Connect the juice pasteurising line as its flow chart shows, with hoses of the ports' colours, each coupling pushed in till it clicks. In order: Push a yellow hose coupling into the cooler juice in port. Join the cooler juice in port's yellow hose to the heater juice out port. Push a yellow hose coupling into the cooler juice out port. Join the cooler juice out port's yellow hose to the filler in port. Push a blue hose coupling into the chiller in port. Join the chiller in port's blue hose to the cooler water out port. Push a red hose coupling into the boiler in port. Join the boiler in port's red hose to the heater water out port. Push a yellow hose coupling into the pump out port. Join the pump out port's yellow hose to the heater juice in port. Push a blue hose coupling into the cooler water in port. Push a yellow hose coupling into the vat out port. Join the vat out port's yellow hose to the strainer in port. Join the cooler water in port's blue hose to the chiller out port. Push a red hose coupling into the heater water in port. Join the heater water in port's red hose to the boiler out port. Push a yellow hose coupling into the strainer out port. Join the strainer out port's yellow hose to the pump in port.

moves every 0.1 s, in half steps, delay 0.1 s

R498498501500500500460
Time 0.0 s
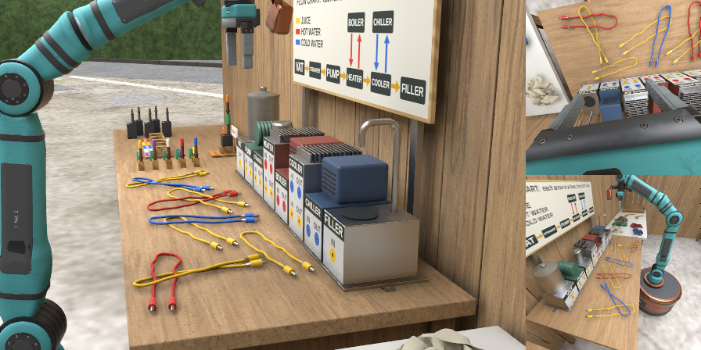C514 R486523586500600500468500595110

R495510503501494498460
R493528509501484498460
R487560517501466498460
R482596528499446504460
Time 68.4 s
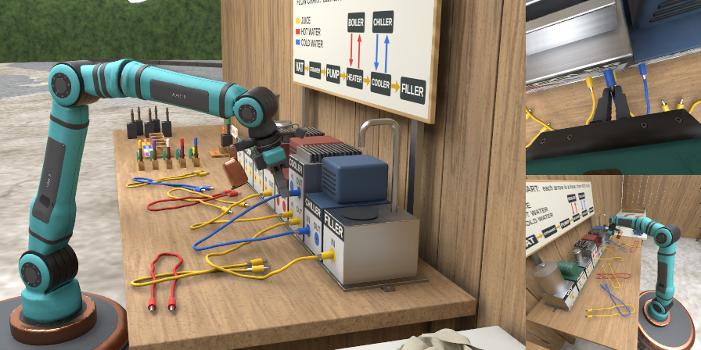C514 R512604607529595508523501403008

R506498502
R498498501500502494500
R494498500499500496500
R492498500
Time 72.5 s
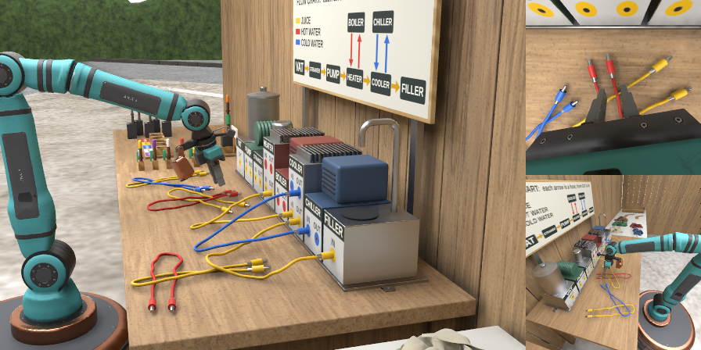C514 R464622704527595515548500412025

R498498499
hold
R502504501499500502493
R511518505498500506500
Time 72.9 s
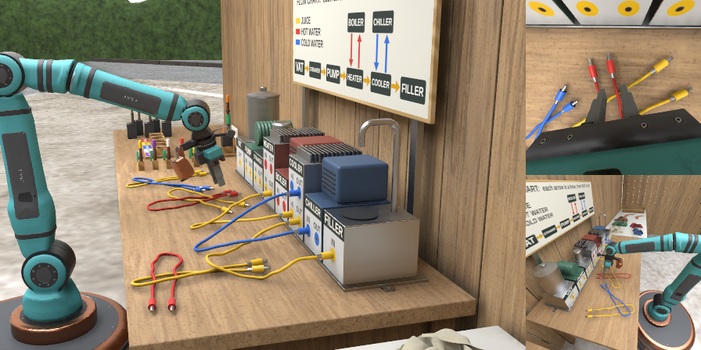C514 R464622704526595515549500413018

R519534507496498507500
R523546508496498507500
R518546509
R512540508
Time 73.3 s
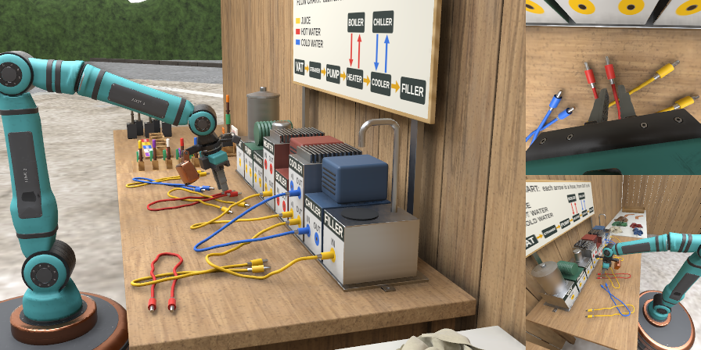C514 R467629705523597513549500413018

R507530506
R503516503
R502506501500500500500
hold
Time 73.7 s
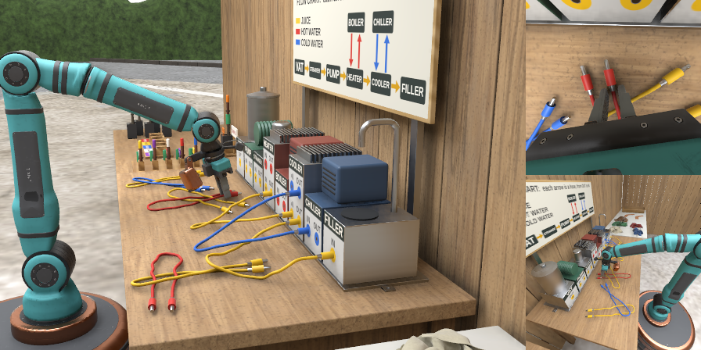C514 R469633706522597513549500413018

hold
hold
hold
hold
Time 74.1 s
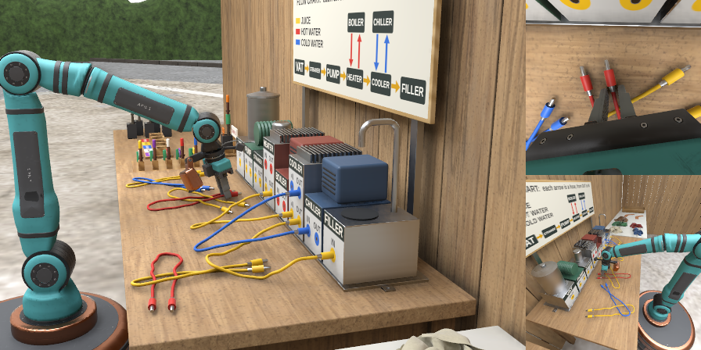C514 R469633706522597513549500413018

R499498502
hold
hold
hold
R498498499500500500482
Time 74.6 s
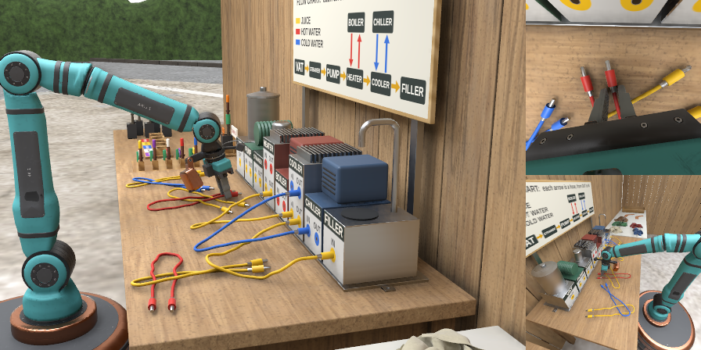C514 R469633706522597513549500413018

hold
hold
hold
hold
hold
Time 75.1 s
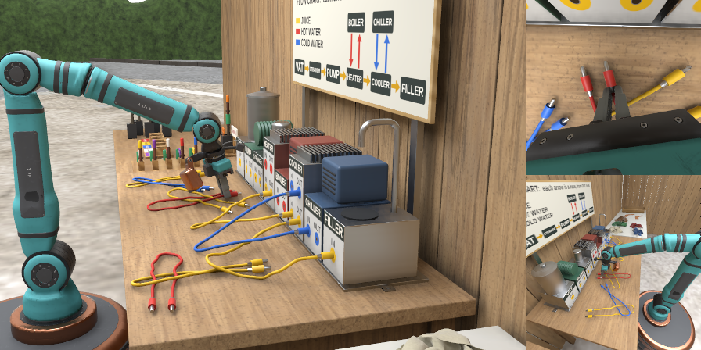C514 R469633706522597513549500413008

hold
R498484499
R497468495
R498442479501504498500
R498424456501506498500
R501416423501512498500
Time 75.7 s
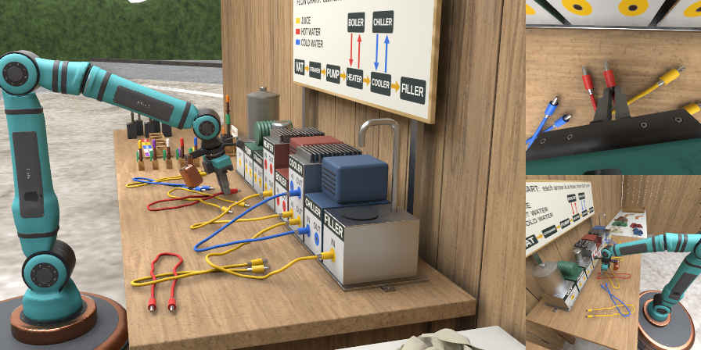C514 R469629705522597513549500413008

R506420396501516496500
R517440374501520496500
R529458361502522494500
R540480356502522494500
